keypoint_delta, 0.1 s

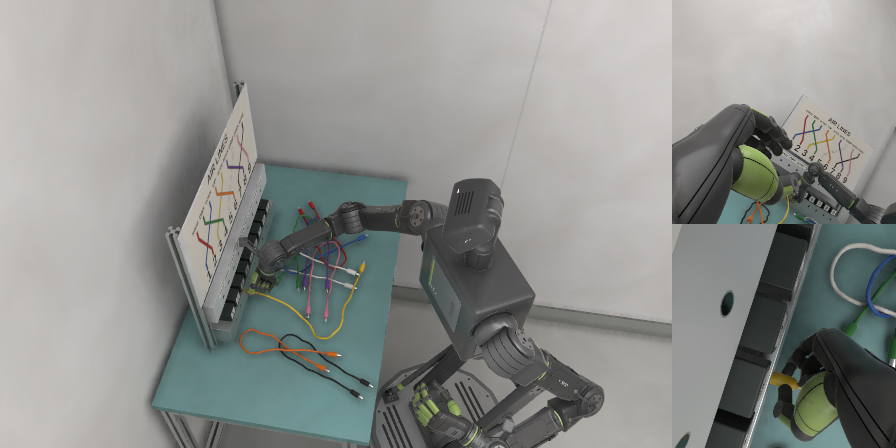R -304 1702 1128, -52 70 -49, 18 65 74, 1, tips 15 36 106, 18 59 109, 7 45 62, -10 43 56, -22 42 51. L 212 1495 708, -41 -7 91, 77 51 38, 29, tips 15 -25 125, 21 -69 125, 4 -69 125, -12 -69 122, -27 -71 109. Base. Camera 1746, -1 77 64, 100 2 0

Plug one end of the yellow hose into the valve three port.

R494506513495476481492473471t506524483i506473480m500500500r499501499l500500500 L500500500504502503497497499t500500500i500500501m500500500l500500500 B500500500
